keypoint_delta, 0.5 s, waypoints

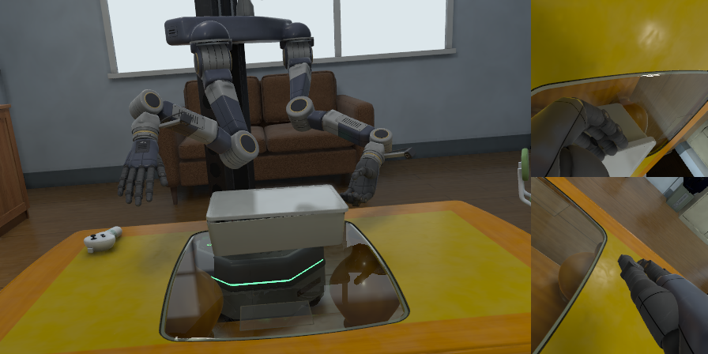R -291 295 1019, 0 100 0, 4 0 -100, 30, tips 56 104 74, 27 144 97, 5 154 102, -17 145 97, -40 123 85. L 212 331 1105, -57 -19 -80, 8 -98 17, 34, tips 15 -22 125, 21 -71 125, 4 -71 125, -12 -71 121, -27 -74 109. Camera 905, -2 25 97, 100 7 0

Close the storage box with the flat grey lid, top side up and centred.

R500500500500500496500500505t500500499i500500500m500499501l500500500 L488500499499504500499495501t500500500i500500500m500500500r500500500l500500500
